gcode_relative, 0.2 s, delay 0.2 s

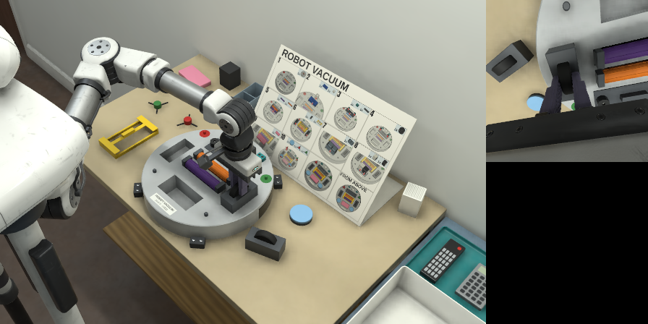R 599 -193 906, 2 -1 -100, 15 99 -1, 17. Base. Camera -98 -742 1906, 55 42 -72, 61 -79 0

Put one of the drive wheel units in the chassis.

G91 G1 X-0.3 Y0.1 Z-4.6 A0.0 B0.0 C0.0 S7.6
